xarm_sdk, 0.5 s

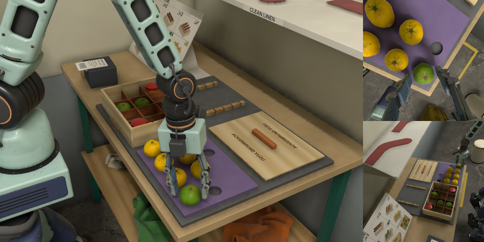R 359 -165 64, 8 -8 -99, 70 -70 11, 63. Base. Camera 3 -767 700, 41 74 -54, 87 -49 0
arm.set_servo_cartesian([358.6, -165.5, 63.6, 173.5, 0.2, 45.0])
arm.set_gripper_position(389)
base.move(0.0, 0.0, 0.0)

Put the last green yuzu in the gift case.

arm.set_servo_cartesian([358.4, -165.4, 63.8, 173.4, 0.2, 45.0])
arm.set_gripper_position(278)
base.move(-0.1, 0.1, 0.0)
